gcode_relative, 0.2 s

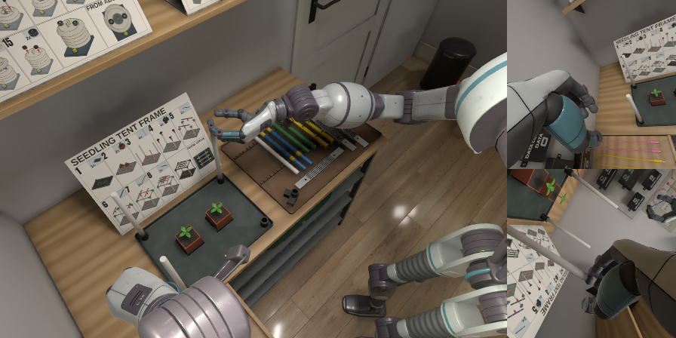R 684 -344 304, 96 -27 -1, 27 96 -2, 26, tips 21 34 153, 32 80 154, 9 82 154. L 697 199 436, 0 0 -100, -94 34 0, 36, tips 21 -30 153, 34 -86 155, 9 -86 154. Base. Camera 532 304 1003, 4 -57 -82, -100 -6 -1

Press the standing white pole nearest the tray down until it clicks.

T1 G91 G1 X-0.1 Y0.0 Z-7.1 A0.0 B0.0 C0.0 S26.8
T1 M100 (index) 1.1 0.1 0.9
T2 G91 G1 X0.0 Y0.0 Z0.0 A0.0 B0.0 C0.0 S35.7
